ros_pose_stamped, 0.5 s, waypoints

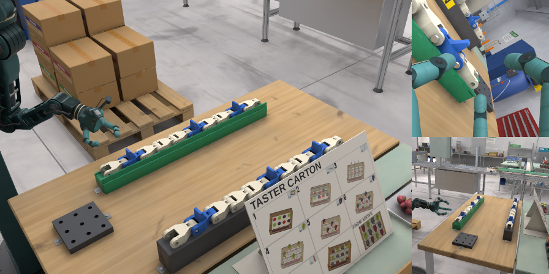R 232 -347 115, 0 -100 3, -87 1 49, 68, tips 0 -43 152, 37 21 153, -37 21 153. Base. Camera -152 -1472 921, 46 66 -59, 80 -60 -4
pose: {position: {x: 0.2317, y: -0.3472, z: 0.1151}, orientation: {x: 0.603, y: -0.351, z: 0.361, w: 0.619}}
gripper: {position: 0.0685}
thumb: {thumb_x: 0.0000, thumb_y: -0.0428, thumb_z: 0.1524}
index: {index_x: 0.0368, index_y: 0.0212, index_z: 0.1525}
middle: {middle_x: -0.0367, middle_y: 0.0212, middle_z: 0.1528}
base: {forward: 0.0000, left: 0.0000, turn_left: 0.000}

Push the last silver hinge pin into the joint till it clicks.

pose: {position: {x: 0.2313, y: -0.3399, z: 0.1243}, orientation: {x: 0.599, y: -0.350, z: 0.363, w: 0.622}}
gripper: {position: 0.0701}
thumb: {thumb_x: 0.0000, thumb_y: -0.0435, thumb_z: 0.1530}
index: {index_x: 0.0380, index_y: 0.0214, index_z: 0.1526}
middle: {middle_x: -0.0378, middle_y: 0.0212, middle_z: 0.1529}
